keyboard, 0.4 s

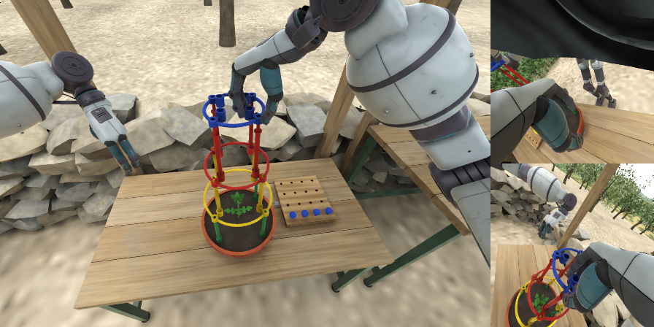R 20 243 400, -2 100 1, -80 -2 60, 37, tips 22 28 153, 34 83 155, 9 86 154. L -368 426 429, 1 100 -2, -77 2 64, 56, tips 22 -19 153, 33 -96 154, 9 -96 154. Head 3 46. Camera 909, 0 72 70, 100 0 0

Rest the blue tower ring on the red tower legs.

R> f17 x15 L> x1
